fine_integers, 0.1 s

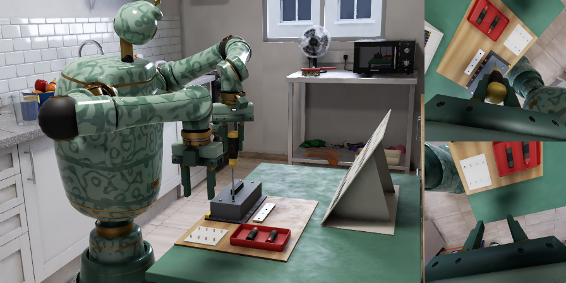R 417 -339 178, 0 1 -100, 99 -11 0, 50. L 436 -81 225, 0 -4 -100, -95 -31 2, 29. Base. Camera 768 -1375 568, -28 93 -24, 96 28 -3
41696,-33871,17758,-23373,-20930,-103,4993,43566,-8131,22478,25158,-18215,309,2902,0,0,0

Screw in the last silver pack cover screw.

41717,-33827,17757,-23376,-20933,-97,4993,43665,-8016,22329,20414,-23412,349,0,7,-7,0
